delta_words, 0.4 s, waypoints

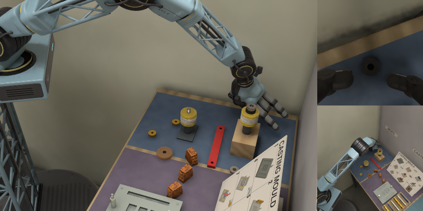R 343 950 1110, 29 93 23, 72 -5 -69, 46, tips 0 -36 158, 30 124 157, 0 34 160, -30 124 157. Camera 1842, -1 64 77, 100 1 0

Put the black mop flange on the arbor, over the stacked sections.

R right 13 down 38 away 6 open 1t500500500i500500500m500500500r500501500
